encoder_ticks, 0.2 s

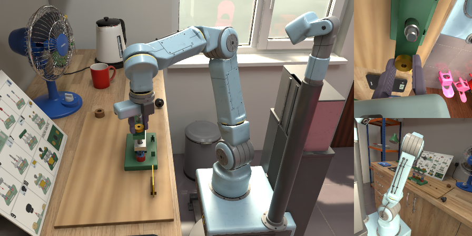R joints 63 15 104 96 -48 106 -108, 387 139 152, 0 0 -100, -89 -45 0, 29. Torso joints 324. Base. Camera 358 889 664, -8 -84 -54, -100 8 1
2767,2222,3230,3141,1496,3256,815,29,324,0,0,2048

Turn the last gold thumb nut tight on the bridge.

2849,2135,3221,3141,1596,3223,1064,20,325,0,0,2048
